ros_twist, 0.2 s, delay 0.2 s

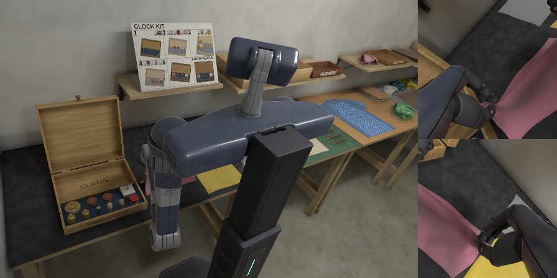R 390 -69 93, 0 1 -100, 98 22 0, 1, tips 16 38 124, 24 52 125, 6 54 125, -10 43 56, -22 42 51. L 396 132 87, 1 0 -100, -97 23 -1, 3, tips 14 -38 123, 25 -50 125, 6 -61 124, -10 -43 56, -22 -42 51. Base. Camera -476 520 996, 64 -50 -59, -52 -84 15

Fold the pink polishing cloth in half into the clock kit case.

right_twist: {linear: {x: 0.039, y: 0.015, z: 0.078}, angular: {x: 0.00, y: 0.00, z: 0.02}}
right_gripper: {position: 0.000}
right_thumb: {thumb_x: 0.000, thumb_y: 0.000, thumb_z: 0.000}
right_index: {index_x: 0.000, index_y: 0.000, index_z: 0.000}
right_middle: {middle_x: 0.000, middle_y: 0.000, middle_z: 0.000}
right_ring: {ring_x: 0.000, ring_y: 0.000, ring_z: 0.000}
right_little: {little_x: 0.000, little_y: 0.000, little_z: 0.000}
left_twist: {linear: {x: 0.035, y: 0.018, z: 0.070}, angular: {x: 0.00, y: 0.00, z: 0.02}}
left_gripper: {position: 0.000}
left_thumb: {thumb_x: 0.000, thumb_y: 0.000, thumb_z: 0.000}
left_index: {index_x: 0.000, index_y: 0.000, index_z: 0.000}
left_middle: {middle_x: 0.000, middle_y: 0.000, middle_z: 0.000}
left_ring: {ring_x: 0.000, ring_y: 0.000, ring_z: 0.000}
left_little: {little_x: 0.000, little_y: 0.000, little_z: 0.000}
cmd_vel: {linear: {x: 0.000, y: 0.000}, angular: {z: 0.00}}
